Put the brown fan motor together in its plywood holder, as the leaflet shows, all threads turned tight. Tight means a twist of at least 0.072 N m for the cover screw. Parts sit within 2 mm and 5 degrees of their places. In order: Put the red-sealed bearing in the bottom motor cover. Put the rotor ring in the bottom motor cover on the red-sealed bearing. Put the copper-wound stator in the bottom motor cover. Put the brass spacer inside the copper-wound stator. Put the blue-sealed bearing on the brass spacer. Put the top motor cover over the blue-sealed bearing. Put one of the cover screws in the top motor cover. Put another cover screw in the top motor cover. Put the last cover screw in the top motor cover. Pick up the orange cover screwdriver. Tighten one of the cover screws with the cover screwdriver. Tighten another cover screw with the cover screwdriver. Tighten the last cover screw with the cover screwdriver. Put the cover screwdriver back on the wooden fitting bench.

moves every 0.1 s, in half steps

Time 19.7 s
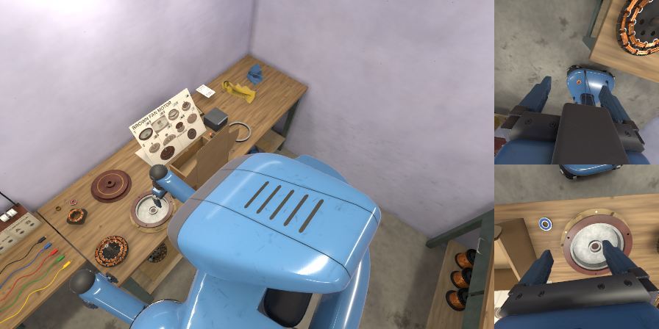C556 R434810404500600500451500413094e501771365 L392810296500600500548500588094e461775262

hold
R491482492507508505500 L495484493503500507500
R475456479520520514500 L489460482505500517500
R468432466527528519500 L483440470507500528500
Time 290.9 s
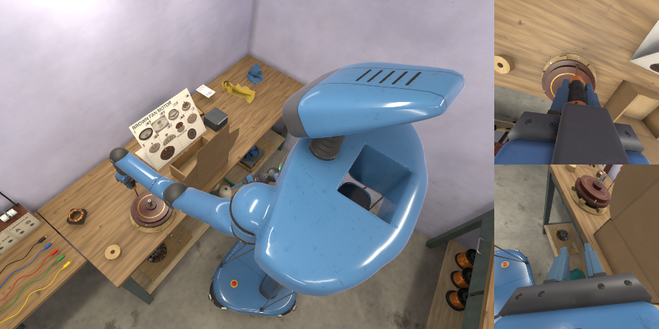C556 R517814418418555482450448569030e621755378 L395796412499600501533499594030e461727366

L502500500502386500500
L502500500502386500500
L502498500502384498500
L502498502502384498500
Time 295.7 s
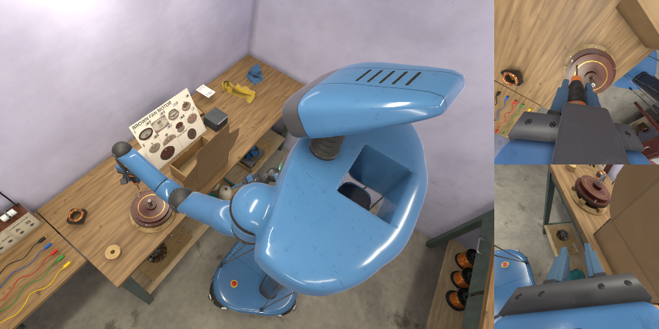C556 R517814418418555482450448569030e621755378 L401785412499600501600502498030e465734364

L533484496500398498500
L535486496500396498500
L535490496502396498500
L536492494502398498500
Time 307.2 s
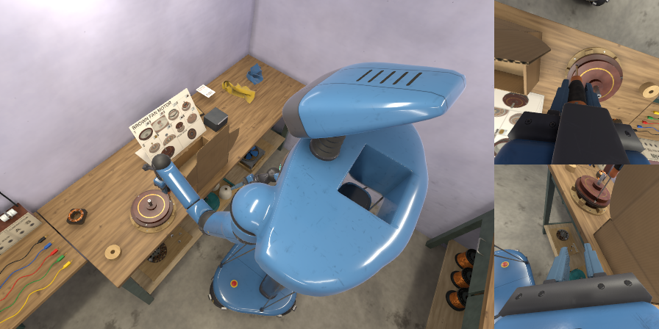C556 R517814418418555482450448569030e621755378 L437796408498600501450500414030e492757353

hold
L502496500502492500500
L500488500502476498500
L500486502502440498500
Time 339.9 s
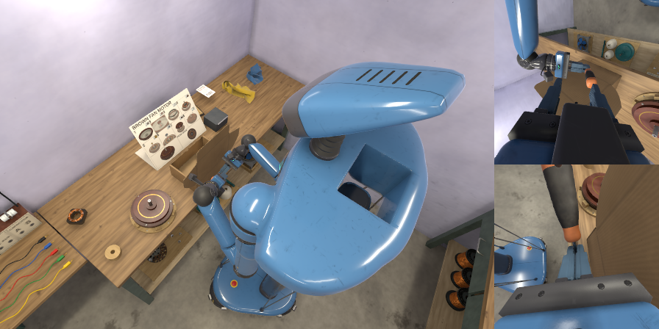C556 R499800433444571457421472555005e591768405 L500760404524568569442567454055e528768316

R550518448
R548518450
R530510471
R510502492
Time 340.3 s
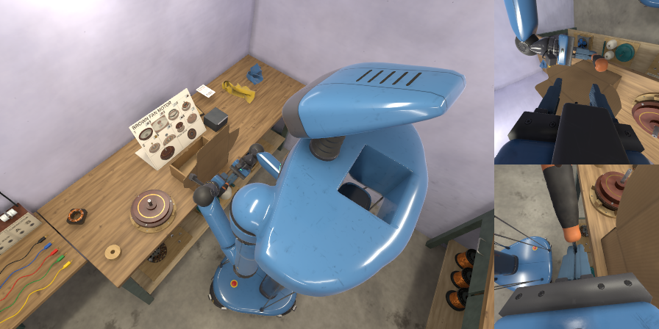C556 R509804424444571458422471555005e601766396 L500759403525568569442568454055e528768316

hold
hold
hold
hold
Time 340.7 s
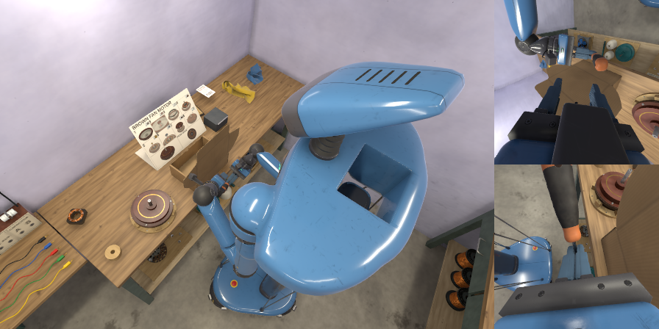C556 R508804424444571457421472555005e601766396 L500759404525568569442568454055e528768316

L502498498 B501496500
B503488500
B506480500
B509472500
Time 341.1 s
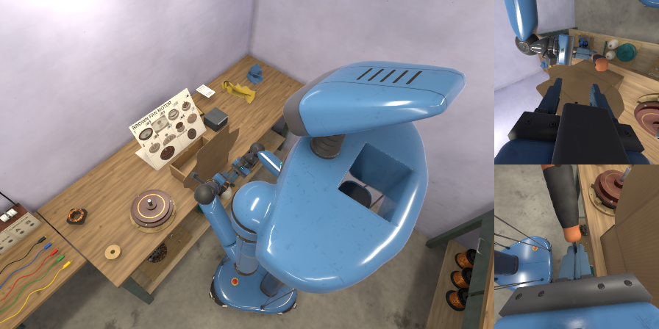C556 R510804427445572458421471555005e603766401 L501759407525567570442568455055e530768321

B511464500
B512457500
B514452500
B516447500
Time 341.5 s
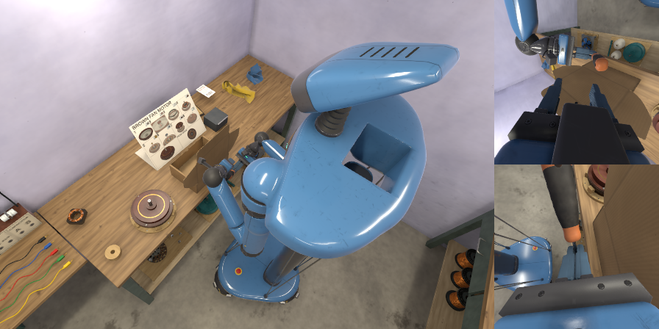C556 R516804446444571458421472555005e609766419 L508759426525568569442568454055e536768339

B517442500
B518438500
B519435500
B520433500
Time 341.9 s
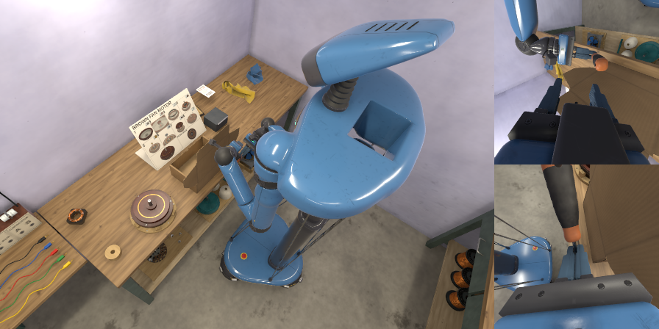C556 R526804472444572458421471555005e619766445 L517759452525568569442568454055e546768365

B520433500
B520434500
B519436500
B518439500
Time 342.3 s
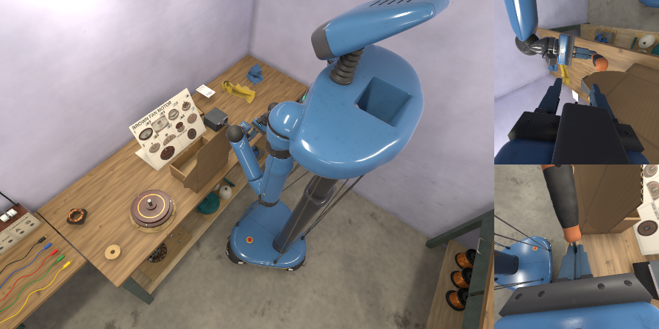C556 R536804502444571457421472555005e629766474 L528759482525568569442568454055e556768394

B517442500
B515447500
B514452500
B512459500
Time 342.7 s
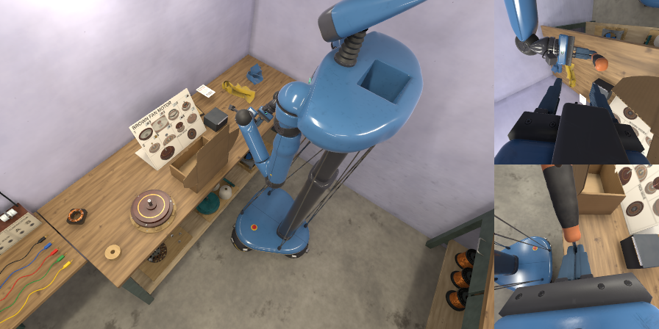C556 R545804525444571457421472555005e637766497 L536759505525568569442567454055e564768417

B510466499
B508473499
B506481500
B503489501
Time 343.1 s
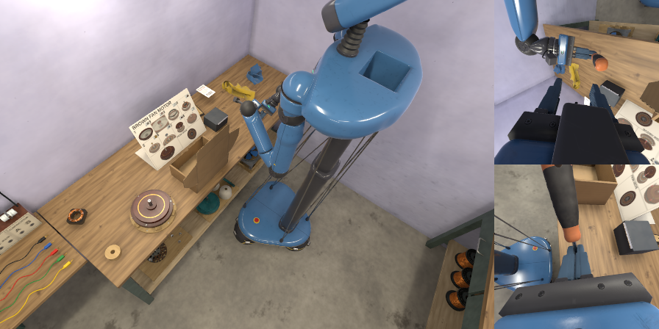C556 R549804538444571457421472555005e642766509 L541759518525568569442567454055e569768429

hold
hold
hold
hold
